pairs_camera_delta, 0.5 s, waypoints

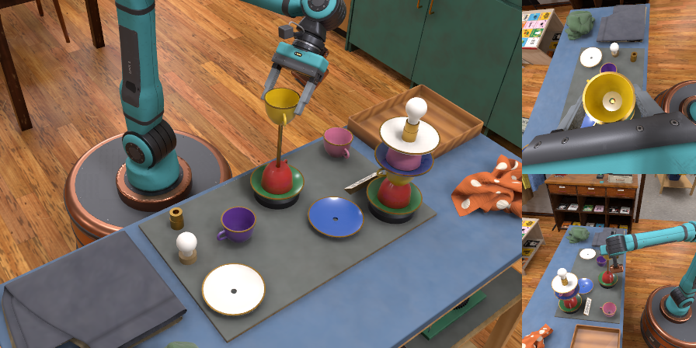R 47 -157 1271, -40 91 8, -82 -40 42, 77. Camera 1022, 3 -74 -67

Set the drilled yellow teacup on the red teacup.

position x=+0 y=+8 z=+8 rotation rx=-0.2 ry=-0.2 rz=+0.0 grip=-10
